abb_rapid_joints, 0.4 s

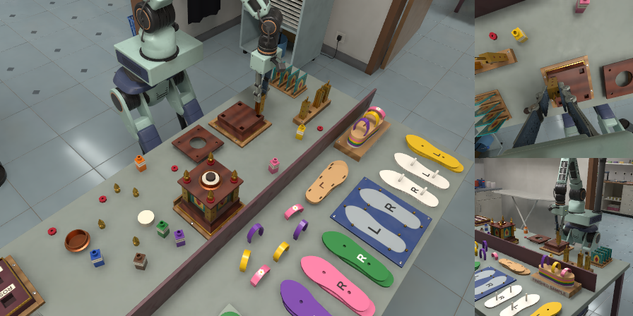R joints -1 23 20 116 -11 43 28, 433 134 933, 0 0 -100, 0 -100 0, 23. Torso joints 354. Base. Camera 1030 -713 1746, -41 52 -75, 73 68 6
MoveAbsJ [-1.4,22.9,19.9,116.1,-11.2,42.7,28.2], vmax, fine, tool0;
g_MoveTo 23.3;
Set_torso [353.7];
Set_base [0.0,0.0,0.0];

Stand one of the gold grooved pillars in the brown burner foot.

MoveAbsJ [-2.4,25.5,18.9,116.6,-12.5,39.8,29.4], vmax, fine, tool0;
g_MoveTo 12.7;
Set_base [-0.1,-0.2,0.0];
